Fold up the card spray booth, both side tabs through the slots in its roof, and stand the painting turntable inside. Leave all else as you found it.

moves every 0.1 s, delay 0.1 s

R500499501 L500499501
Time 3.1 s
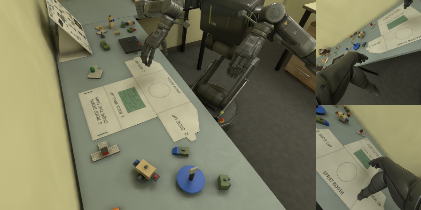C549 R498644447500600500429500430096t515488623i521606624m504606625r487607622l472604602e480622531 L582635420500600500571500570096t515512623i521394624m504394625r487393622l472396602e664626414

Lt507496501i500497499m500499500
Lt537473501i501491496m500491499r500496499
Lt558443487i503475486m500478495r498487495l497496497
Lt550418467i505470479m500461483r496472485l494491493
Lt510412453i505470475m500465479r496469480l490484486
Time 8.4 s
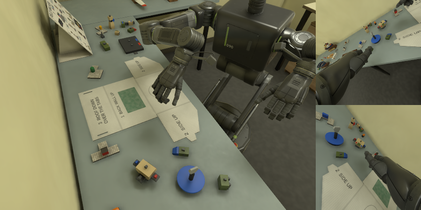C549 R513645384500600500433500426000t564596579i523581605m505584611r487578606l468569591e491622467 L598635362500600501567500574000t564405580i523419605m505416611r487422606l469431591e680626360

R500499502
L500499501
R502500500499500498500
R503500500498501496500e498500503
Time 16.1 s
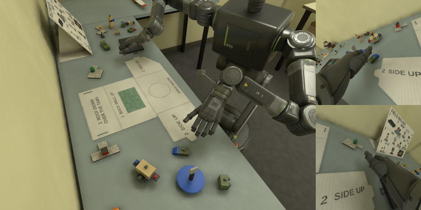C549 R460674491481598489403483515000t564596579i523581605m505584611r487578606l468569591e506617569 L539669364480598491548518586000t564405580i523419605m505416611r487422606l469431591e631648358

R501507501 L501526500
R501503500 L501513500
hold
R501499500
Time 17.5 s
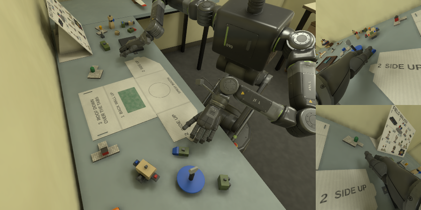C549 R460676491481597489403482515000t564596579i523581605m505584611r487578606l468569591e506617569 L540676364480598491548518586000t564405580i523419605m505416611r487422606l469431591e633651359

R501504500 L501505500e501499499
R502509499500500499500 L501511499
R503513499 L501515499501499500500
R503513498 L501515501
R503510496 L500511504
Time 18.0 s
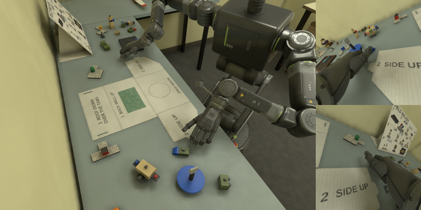C549 R461681491482598489403484515000t564596579i523581605m505584611r487578606l468569591e505618568 L540681364480598492547517586000t564405580i523419605m505416611r487422606l469431591e634653360

R504506494 L499506506
R505502493 L498502507
R505501493 L498501507
R504500495 L498500505
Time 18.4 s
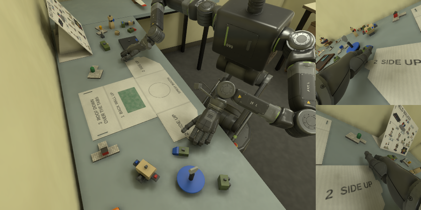C549 R462683489481598489403483515000t564596579i523581605m505585610r487578606l468569591e502618566 L539682366480598491547518586000t564405580i523419605m505415610r487422606l469431591e632654361

R503498496 L499498503
R502493497m501498501 L499493502m501502501
R502488497m501497501 L500487502
R502483497m502495500 L500481503
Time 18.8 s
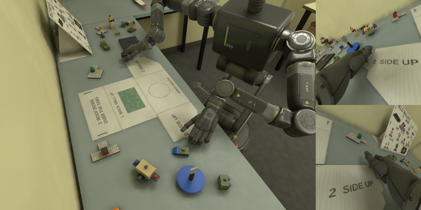C549 R462681488481598489403483516000t564596579i523581605m504587612r487578606l468569591e502618566 L538681366480598492547517587000t564405580i523419605m504414612r487422606l469431591e631654360

R504480496 L499477504m502504500
R504476495m502494499 L498473507e490487497
R505473493 L497469509m502505499e487485497
R506472490m502493499 L495466512e483485498
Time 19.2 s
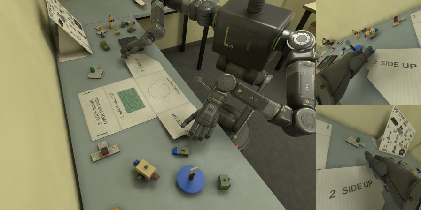C549 R462674487481598489403483516000t564596579i523581605m504587612r487578606l468569591e503618566 L538672367480598491546517587000t564405580i523419605m504413612r487422606l469431591e628649359

R507472488m501492498 L494467514m502506498e480486499
R508472486 L493468516e479486500
R508476486m502491498 L493472516m502507498e480487501
Rm502491498
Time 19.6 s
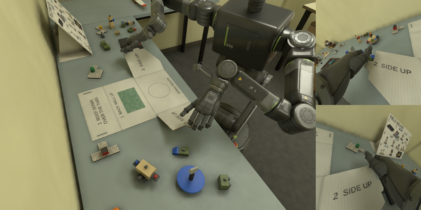C549 R464663484481598489403483517000t564596579i523581605m504587612r487578606l468569591e500618563 L536659371480597491546518587000t564405580i523419605m504414611r487422606l469431591e620643359

R504498496m502491498 L500499504m502507499
R501510503m501491498 L504513497
R499517507m501490498 L506521492m501507500
R498520510 L507524490
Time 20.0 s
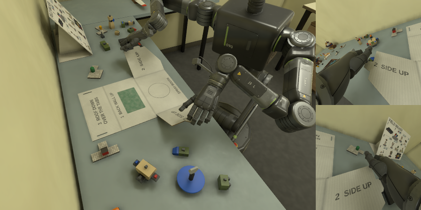C549 R464663484481598489403483516000t564596579i523581605m505585611r487578606l468569591e501618564 L536660371480598491546518587000t564405580i523419605m505415610r487422606l469431591e623645359

R498519511501499500500 L506523489m501507500
R498513512505499499500 L500516489498502496500
R497506513509499498500 L493510489495501492500
R497502514514500498500m500499500 L483506491492501488500m500501500
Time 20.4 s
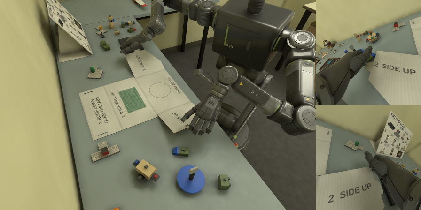C549 R462670489482598493403483515000t564596579i523581605m506577609r487578606l468569591e503618567 L537668366483598490548517586000t564405580i523419605m506421611r487422606l469431591e625647359

R499502513517500498500m499506502 L479505492491500485500m499496501
R500502509516500498500m499507502 L480504494492500487500m499495501
R500501506512500498500 L485502496493500490500m499495500
R501499503507500499500 L494501498496500495500
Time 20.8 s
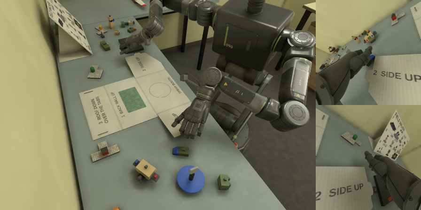C549 R461671494485598514402483511000t564596579i523581605m505582611r487578606l468569591e500619563 L529670363501598480551517584000t564405580i523419605m505418611r487422606l469431591e612643362

Rm500501500
L502499500500500500500
L501499500e499496499
R501499500
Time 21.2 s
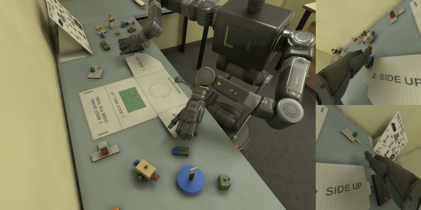C549 R461671495485597518402483510000t564596579i523581605m505584611r487578606l468569591e499619562 L529670362504597477552517584000t564405580i523419605m505416611r487422606l469431591e611642362

hold
hold
R501505501 L502505499
R501512502 L502512498
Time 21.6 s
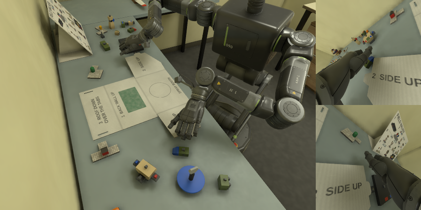C549 R461672495485597517402483510000t564596579i523581605m505584611r487578606l468569591e499619562 L528671362504597477552517584000t564405580i523419605m505416611r487422606l469431591e611642362

R502520503500500501500 L503520497
R503523503 L502523498500501500500
R505518497 L499518502
R506508491 L495509507
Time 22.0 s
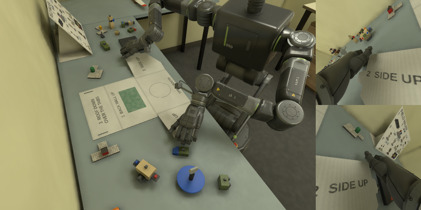C549 R462680495485597518402483510000t564596579i523581605m505584611r487578606l468569591e499620561 L529679362504597477553517583000t564405580i523419605m505416611r487422606l469431591e613646363

R507494488 L492495509
R507481489499500500500 L491483510500500501500
R508468486498498501500 L491469512501502502500
R510460483496496501500 L490462518503505504500e488483501
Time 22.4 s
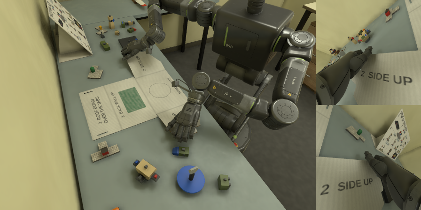C549 R464675491484597516402482511000t564596579i522582605m505584611r487578606l468569591e496620559 L525674365503597478552517583000t564405580i522418605m505416611r487422606l469431591e608644364

R512456477493493500500 L488458524505508506500i501502500e489482500
R515458472490490500500i502497499 L486459529506510508500
R518462466489488500500 L485463535507512509500i502503500
R520467462489488500500 L483468539507512509500i502503501
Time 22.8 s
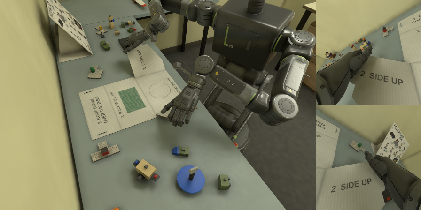C549 R469658480483598502402482503000t564596579i523581604m505584611r487578606l468569591e495619557 L519658376491598485560517578000t564405580i523419605m505416611r487422606l469431591e605639365

R521474459491490500500i502497500e484495477 L482474541506510507500i501503501e482486507
R521480459493493500500 L483480541504507505500e479480509
R516486469496496500500 L488487531502504503500e482484509
R510493483 L494493518
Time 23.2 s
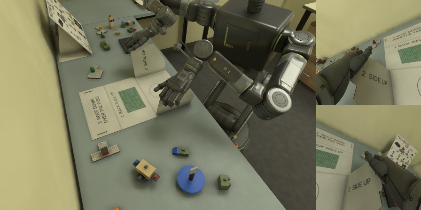C549 R476650465483598490402483494000t564596579i524579604m505584611r487578606l468569591e489617546 L511651391482598493566518573000t564405580i523421606m505416611r487422606l469431591e597633368

R500499503 L503499498i501500499
R492504521i500501500 L511504480
R485511535 L518511465i500499499
R483517541i499501501 L521517460
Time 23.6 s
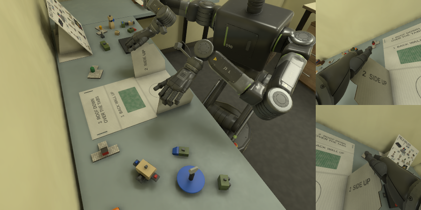C549 R473652470483598490402483494000t564596579i524579604m505584611r487578606l468569591e493618554 L514652386482598493566518573000t564405580i524421605m505416611r487422606l469431591e602635365

R482523541i499501501 L521524459i499499500
R483526538 L519527462e536512487
R485525533 L516525466
R487518530 L515519470
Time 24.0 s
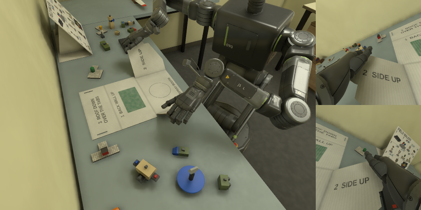C549 R466662486484598490402483494000t564596579i523580605m505584611r487578606l468569591e508617571 L522662370482598493566518573000t564405580i523420605m505416611r487422606l469431591e617640359

R491501524i500500499 L512502477
R494483516 L508483484
R500467498 L500466501500500500500
R504460480500498500500 L492459517500501500500
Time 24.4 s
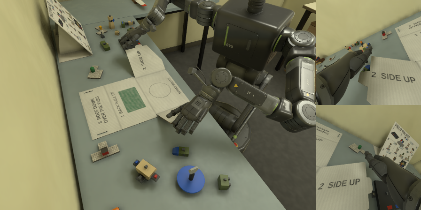C549 R463658492483598490402483494000t564596579i523580605m505584611r487578606l468569591e514616575 L525658364482598493566518573000t564405580i523420605m505416611r487422606l469431591e621638358

R501466463500495500500 L483464529501503499500e469478506
R493477454501492500500 L478473532501506499500
R485488449501490500500 L475483533501508499500
R481494447501488501500 L474487533502509499500
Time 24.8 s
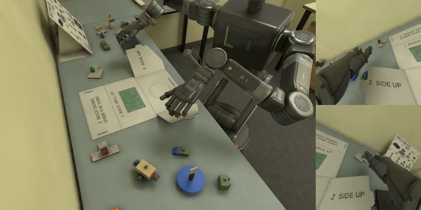C549 R461648475485598489403483484000t564596579i523580605m505584611r487578606l468569591e499617562 L516647377483598496572516568000t564405580i523420605m505416611r487422606l469431591e609631361

R480497446500487501500 L474490534502509499500
R480497446500487501500 L474490535502510499500
R479497446500487501500e476500459 L474490535502510499500e472490518
R479497447500487501500e480498459 L474491534502510499500e473489518
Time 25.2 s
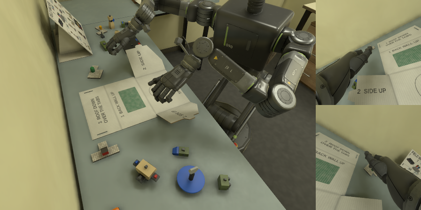C549 R452648453487598488407483467000t564596579i523580605m505584611r487578606l468569591e488618545 L505643390484599501580512558000t564405580i523420605m505416611r487422606l469431591e597628367

R479497446500487501500 L474493535502511499500
R478498446500487501500 L474497534502511499500
R478501447499488501500 L475503532502512499500
R477504449499488501500 L478510530502514499500e484497516
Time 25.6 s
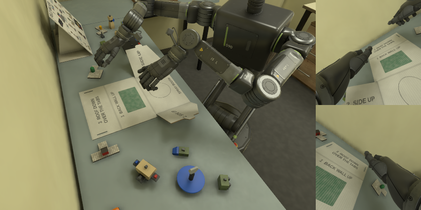C549 R444648431489598486414483451000t564596579i523580605m505584611r487578606l468569591e482618527 L494643404487599505589509545000t564405580i523420605m505416611r487422606l469431591e587626376

R476512451500487501500 L482518527502515498500e490493511
R475519454500487501500 L485523522502515498500e493490507
R474528459500487501500 L487529519502516498500e494492506
R474535463500488502500 L489531518502516498500e494494506
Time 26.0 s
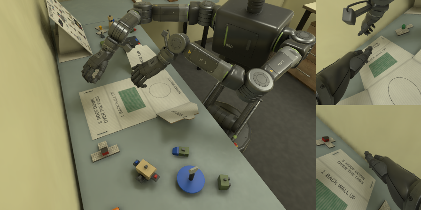C549 R434655412492599485425484436000t564596579i523580605m505584611r487578606l468569591e479621510 L486652414493599510597505525000t564405580i523420605m505416611r487422606l469431591e583623379

R473539468499489502500 L489531517502515498500e492495509
R475541471499489501500 L490531517502515497500e491498511
R479534478499491501500 L492525513502512498500e490503512
R484525484500494501500 L495518509501509499500
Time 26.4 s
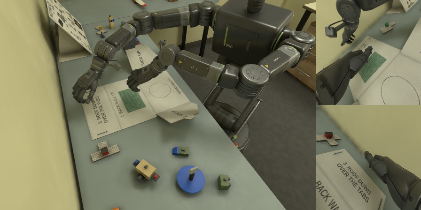C549 R424671400494598484435484425000t564596579i523580605m505584611r487578606l468569591e481627495 L482665420499599514600500505000t564405580i523420605m505416611r487422606l469431591e580622383

R491511492500497502500 L498508505
R498504498
R501499501 L501499501500500500500
hold
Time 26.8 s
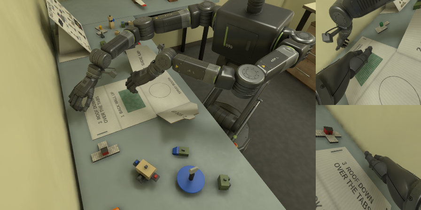C549 R422674397493598483438483424000t564596579i523580605m505584611r487578606l468569591e482629490 L481667422500599514600500501000t564405580i523420605m505416611r487422606l469431591e579623384

hold
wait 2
Lt502502502i500499503m500501500
Lt511522515i498494512m500509497r500505498l500501500
Lt506553533i495484518m500526488r501518494l501507497
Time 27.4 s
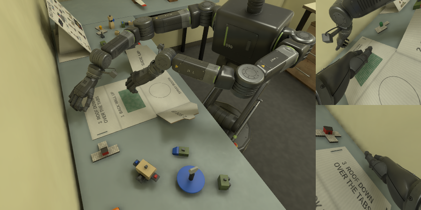C549 R422674397493598483438483424000t564596579i523580605m505584611r487578606l468569591e482629490 L481667422500599514600500501000t566406581i523419607m505416611r487422606l469431591e579623384

Lt478580541i494482515m501535474r502532479l505522487
Lt443586528i494486507m501528472r503530467l509527476
Lt451557513m501514480r502519471l512520476
Lt467529499i498495499l507507482
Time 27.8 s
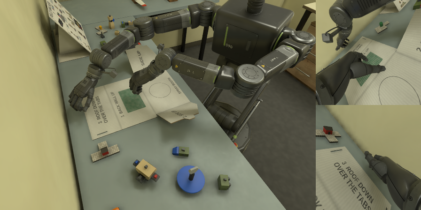C549 R422674397493598483438483424000t564596579i523580604m505584611r487578606l468569591e482629490 L481667422500599514600500501054t537494626i516398624m506453583r489456579l475457573e579623384

Lt489511497m501502494r500501494l502502493
Lt493505498m501502495r500501496l501500496
L502499500t496495501i500507502
R501502501 L502505500t498493502i500508503m500501499
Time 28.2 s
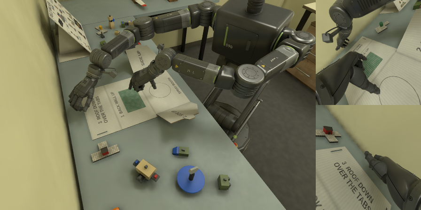C549 R421674397493598483438483424000t564596579i523580604m505584611r487578606l468569591e482629490 L481667422500599514600500501071t516512623i515395624m506456575r490459568l479461561e579623384

R501506501 L502512500t499483504i500518504m500500498r500500497l500500498
R501512501500501500500 L501520501500501500500t500495500i500504500m499500500r500500499l500500499
R501516502 L501524501t500490501i500509501m500500499r500500499l500500499
R501516502 L501522501t501479500i501520500m500500497r500500497l501500498
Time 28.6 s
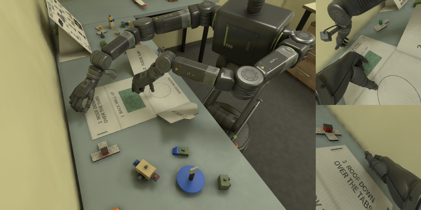C549 R421678398493598483437483424000t564596579i523580604m505584611r487578606l468569591e482631490 L481673422500599514600500501052t515499626i515408627m506456574r490460565l478461559e579628385

R502512502 L501516500500500501500t500505499i500496499m500500501r500500501l501500501
R504507501 L502511500t500503499i500497499m500500501r500500501l500500501
R505506502 L502514499t500496500i500501500m500500498r500499498l500499498
R506503503 L502515499t500509499i500494499m500500501r500500501l500500501
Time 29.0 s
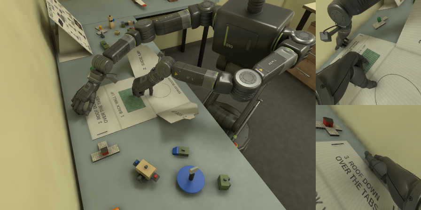C549 R422683398493598483437482424000t564596579i523580605m505584611r487578606l468569591e483633491 L481677422500599514600500500045t515494626i515411627m506457573r490460566l479461559e578629386

R508502503 Lt501511498r500500501
R506501502501500498500 L502515498t501512498i500489498l500500502
R504500501502500497500 L502514498t501513498i500496499
R502498501504500493500m500496501 Lt500512498
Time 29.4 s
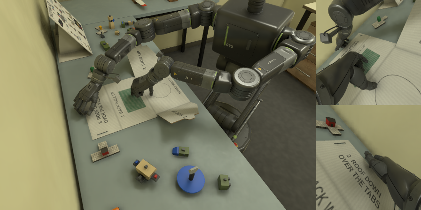C549 R423683399493598483437483425000t564596579i523580605m505587611r487578606l468569591e482633492 L480677422501599514600499500052t515497625i515404625m506457574r490460566l478461560e578629387

R502495500506500488500 Lt500513498l501500500
R502492500506500486500m500495501 L505513499
R503489501505500488500m501495500 Lt500514498
R504484502504500493500m501495500
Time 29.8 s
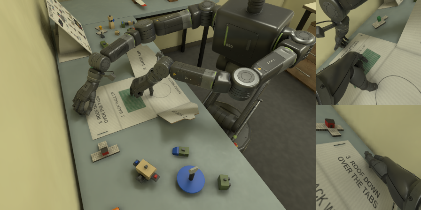C549 R424681400508599490435497424000t564596579i523580605m504586612r487578606l468569591e484630484 L480677422501599514600499500053t516499625i515405625m506457574r490460566l479460560e578630386

R506477502m501494499 Lt499508498
R509471502m501492498e495485510 Lt500497500
R511468504e494484515 Lt499495501
R512468504499499501500m501490497 Lt499493501
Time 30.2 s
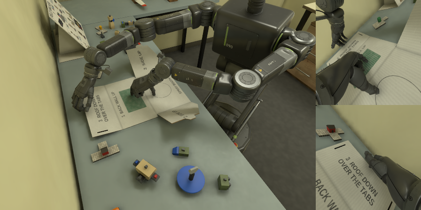C549 R426672401511599492435501424000t564596579i523580605m504589613r487578606l468569591e483625486 L480677422499599514600501500065t516510623i515405625m506457574r490460566l479460560e579630385

R509471503498500504500m500495498 Lt499492501i500499500
R501483500498503509500m500502500 Lt499492501
R494494496498506513500m500504501 Lt499491501
R492505494500509514500 Lt499491501i500502500
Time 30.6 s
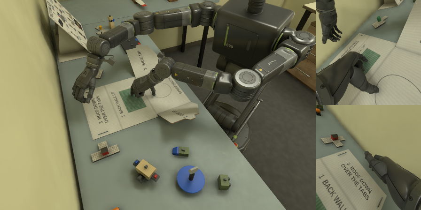C549 R428663401503599490433494426000t564596579i523580604m505581610r487578606l468569591e481622492 L481677422500599514600500500063t515507623i515402625m506457574r490460566l479460560e578630386

R494511493502511513500 Lt499490502i500502501
R496513493503513513500 Lt499489502i500503501
R496514494503514513500 Lt499488502
R496514495503514514500 Lt499487502i500503501
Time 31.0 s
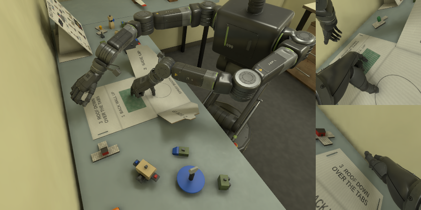C549 R424668399483598493424482437000t564596579i523580604m505584611r487578606l468569591e482624490 L481677422499599514600501500063t515508623i515403625m506457574r490460566l479460560e578630386

R495514494503514513500 Lt499485502
R496511495502512511500 Lt499484502
R497509496502509509500 Lt499483502i500504500
R499505498501505505500 Lt499482502
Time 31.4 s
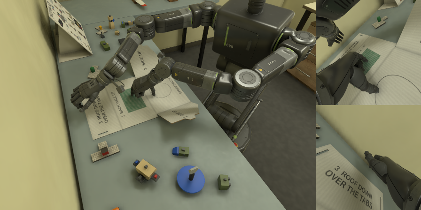C549 R422673397466594501418471450000t564596579i523580605m505584611r487578606l468569591e484627483 L481677422499599514600501500063t515507623i515403626m506457574r490460566l479460560e578630386

hold
Lt499480502
R500499500 Li499506501
Lt498479502
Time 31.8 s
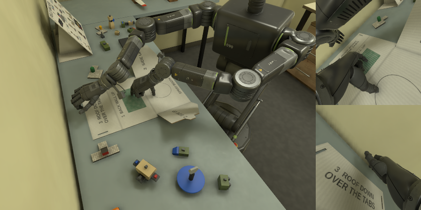C549 R421674397464593503417469453000t564596579i523580604m505584611r487578606l468569591e484627482 L481677422500599514600500500062t515506624i515402625m506457574r490460566l479460560e578630386

Lt499479501
Lt499480501i500506501
Lt499481501i500507501
R500499500500498499500e499496502 L502510498
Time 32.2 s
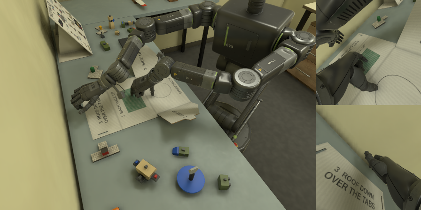C549 R421674397464593502417469453000t564596579i523580605m505584611r487578606l468569591e484627482 L481677422501599514600499500055t515500624i514403625m506457574r490460566l479460560e578630386

R500501501499495497500 L503507499
R500504502498491494500 L504503499t500486501
R501508503497487492500 L504498500t500489501i501505501
R501508503496484490500 L504498500t500493501i501503501e503497496
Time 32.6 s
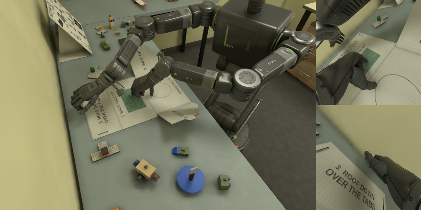C549 R421676397471596497421474444000t564596579i523580604m505584611r487578606l468569591e483627486 L481677422501599514600499500044t514492625i515409626m506457574r490460566l479460560e579629385

R501508504495483489500 L503500500t500498500i501499500
R501507504495484489500 L503504500t500502500i500496500
R501509504496485490500 L502507500t500505499i500495499
R501509502496488493500 L502510500t501508499
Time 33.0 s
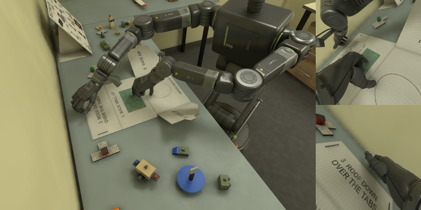C549 R422680398487598486433481429000t564596579i523580605m505584611r487578606l468569591e482629491 L481677422500599514600500500043t514490625i515406626m506457574r490460566l479460560e579629385

R502510501497493496500 L502513500t501510499
R505509502499496498500 L502514500t501512500
R507504503 Lt501513499
R508502503 L503514499t502515499
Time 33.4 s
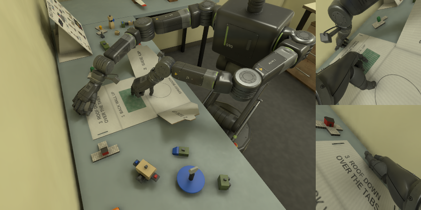C549 R423683399492598483437482424000t564596579i523580604m505584611r487578606l468569591e482631492 L481677422501599514600499500047t514492625i515404625m506457574r490460566l479460560e578629386

R507501503 L503514499t502516498
R506500502502500497500 Lt502518498
R503498501504501493500 Lt502515498
R501495500505501489500 L504513499t502515498
